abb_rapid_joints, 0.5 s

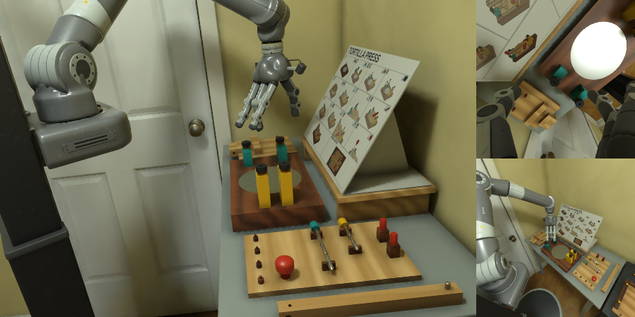R joints -32 48 -65 108 32 70 99, 560 -139 177, 0 0 -100, -99 -12 0, 128, tips 0 -78 176, 30 125 157, 0 73 178, -30 119 162. Torso joints 860. Base. Camera -100 -926 461, 51 78 -36, 81 -58 -11
MoveAbsJ [-32.1,48.1,-64.6,107.6,31.8,70.2,99.3], vmax, fine, tool0;
g_MoveTo 128.0;
Set_thumb [0.0,-78.2,176.0];
Set_index [30.3,124.6,156.9];
Set_middle [0.0,73.0,177.8];
Set_ring [-30.3,119.4,161.6];
Set_torso [859.9];
Set_base [0.0,0.0,0.0];

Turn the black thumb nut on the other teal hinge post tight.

MoveAbsJ [-25.9,40.5,-54.0,107.0,22.7,63.7,66.1], vmax, fine, tool0;
g_MoveTo 92.7;
Set_thumb [0.0,-64.3,176.2];
Set_index [30.3,124.0,157.1];
Set_middle [0.0,49.5,178.0];
Set_ring [-30.3,124.6,156.4];
Set_base [0.1,0.0,0.0];
